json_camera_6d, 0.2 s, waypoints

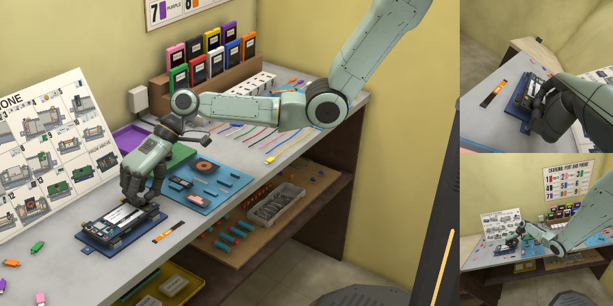R -213 121 1413, -14 91 40, -68 20 -70, 0, tips 23 44 128, 28 65 131, 8 52 86, -13 49 77. Camera 874, 1 -85 -52
{"arm": {"position": [-0.213, 0.121, 1.413], "rotation": [0.714, 0.375, -0.591, -0.685, 0.200, -0.701], "gripper": 0.000, "thumb": [0.023, 0.044, 0.128], "index": [0.028, 0.065, 0.131], "middle": [0.008, 0.052, 0.086], "ring": [-0.013, 0.049, 0.077]}}

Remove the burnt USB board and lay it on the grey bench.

{"arm": {"position": [-0.213, 0.123, 1.412], "rotation": [0.715, 0.373, -0.591, -0.685, 0.201, -0.701], "gripper": 0.000, "thumb": [0.025, 0.061, 0.119], "index": [0.029, 0.049, 0.121], "middle": [0.008, 0.052, 0.082], "ring": [-0.013, 0.049, 0.074]}}
